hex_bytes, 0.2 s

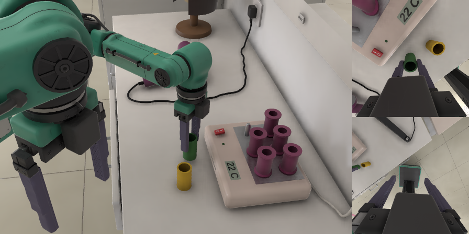R -119 369 306, 0 100 0, -53 0 -85, 80. L 35 651 706, 0 100 0, -56 0 -83, 35. Camera 721, 0 63 78, 100 0 0

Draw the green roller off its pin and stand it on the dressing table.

80080080080080080000080580282E800800800981
